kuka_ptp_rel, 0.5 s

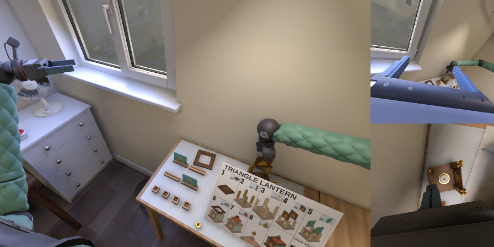R joints 74 40 -99 100 -116 84 143, 754 -193 165, 6 -23 -97, -97 -23 0, 2. L joints 5 40 45 115 -72 79 -25, 585 608 608, 70 -71 -7, -69 -70 19, 110. Torso joints 902. Base. Camera 142 29 868, 70 23 -67, 31 -95 0

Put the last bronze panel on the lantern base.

R: PTP_REL {A1 -3.19, A2 -1.72, A3 -1.83, A4 -3.95, A5 -2.67, A6 -3.94, A7 -0.04}
R: GRIP(0.0)
